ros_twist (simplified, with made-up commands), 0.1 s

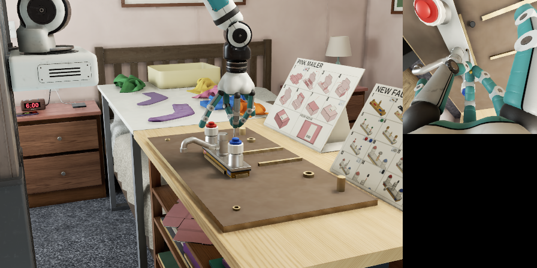R 550 -74 142, -1 6 -100, 27 -96 -6, 2, tips 0 -7 146, 97 -32 140, 6 8 147, -6 8 147, -96 -31 142. Base. Camera 3 -1258 457, 34 91 -26, 93 -35 -2

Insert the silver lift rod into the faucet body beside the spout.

twist: {linear: {x: -0.003, y: 0.002, z: -0.009}, angular: {x: 0.00, y: 0.00, z: 0.00}}
gripper: {position: 0.000}
thumb: {thumb_x: 0.000, thumb_y: 0.000, thumb_z: 0.000}
index: {index_x: 0.000, index_y: 0.000, index_z: 0.000}
middle: {middle_x: 0.000, middle_y: 0.000, middle_z: 0.000}
ring: {ring_x: 0.000, ring_y: 0.000, ring_z: 0.000}
little: {little_x: 0.000, little_y: 0.000, little_z: 0.000}
cmd_vel: {linear: {x: 0.000, y: 0.000}, angular: {z: 0.00}}
